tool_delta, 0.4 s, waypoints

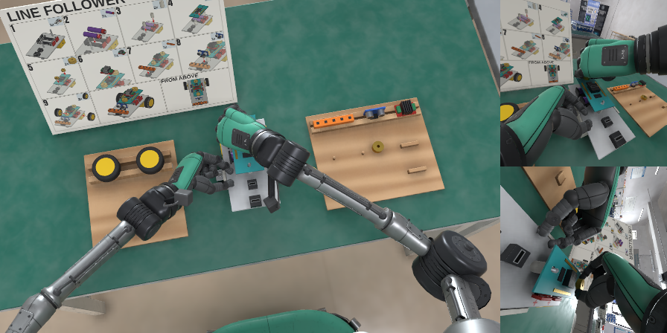R -23 1027 426, 10 71 69, -99 0 14, 9, tips 14 29 124, 18 60 125, 7 45 62, -10 43 56, -22 42 51. L -48 1060 318, 75 66 5, 6 0 -100, 3, tips 16 -33 124, 16 -59 125, 6 -44 74, -10 -40 66, -21 -39 59. Base. Camera 1136, 0 95 30, 100 0 0

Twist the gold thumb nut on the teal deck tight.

R501501501517500516491t508538482i504469484m500499501r500500500l501499501 L493500505500499500504t492501499i499496500m500500500r500500501l500500500 B500500500
